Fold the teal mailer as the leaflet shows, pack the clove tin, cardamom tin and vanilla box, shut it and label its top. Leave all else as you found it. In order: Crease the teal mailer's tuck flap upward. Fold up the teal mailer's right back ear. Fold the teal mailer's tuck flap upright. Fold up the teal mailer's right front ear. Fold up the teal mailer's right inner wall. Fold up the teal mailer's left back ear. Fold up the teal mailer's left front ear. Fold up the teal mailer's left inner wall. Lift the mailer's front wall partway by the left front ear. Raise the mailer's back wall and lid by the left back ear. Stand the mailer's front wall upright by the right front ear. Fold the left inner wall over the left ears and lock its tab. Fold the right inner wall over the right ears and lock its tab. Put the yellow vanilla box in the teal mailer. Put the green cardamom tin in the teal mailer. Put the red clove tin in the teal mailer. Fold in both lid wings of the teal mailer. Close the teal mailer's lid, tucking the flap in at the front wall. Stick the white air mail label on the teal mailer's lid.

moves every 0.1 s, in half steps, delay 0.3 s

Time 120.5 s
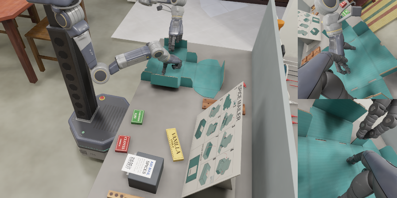C546 R525728533504600501579496561096t515487623i523602625m506606625r490540566l479539559e434696489 L527701561502600508515492599096t515513623i524395624m506395626r490460566l478460557e490668641

L501486506t500490502i500512501m500512500
L502482508t500503499i500511500m500511500
L500482509i500510500m500512500
L493484508i500511500m500512500
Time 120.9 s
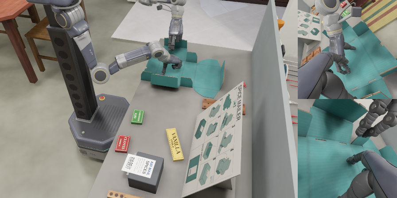C546 R525728533504600501579496561096t515487623i523602625m506606625r490540566l479539559e434696489 L527700562502600508515492599090t515506624i524402626m507401626r490460566l478460559e490668641

Rm500481503 L484488508498500501500i500511500m500512500
L474492510i500510500m500512500
L467494511496500502500i500511500m500512500
Rt496518504 L465496510496500502500i500512499m500513499
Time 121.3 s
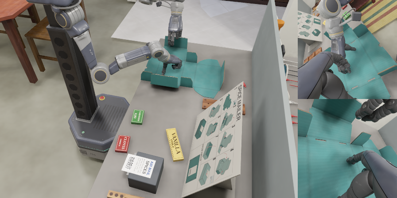C546 R525728533504600501579496561096t515487623i523602625m506606625r490540566l479539559e434696489 L526696564502600508515492599081t515512623i524416626m506416626r490460566l478460559e490667643

L465498510496500502500t500490502i500502499m500501499
L465502510t500478503i499504499m500503498r500500498l501500499e476512520
L464504508496500502500t500491501i500504500m500503500r500500501l501501500
L463506506t500490500i500503501m500504501r500500501
